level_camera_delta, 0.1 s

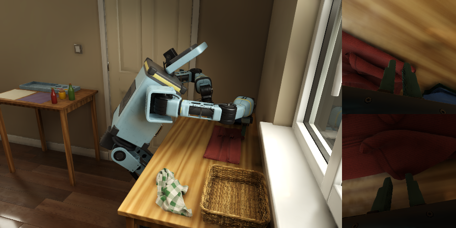R 491 689 1448, 0 100 0, 25 0 97, 25. L 283 648 1575, 20 98 0, 1 0 100, 14. Base. Camera 1508, 1 37 93, 100 -3 0

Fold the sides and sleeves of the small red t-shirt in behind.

R501511502500500500503 L500500500 B500500500
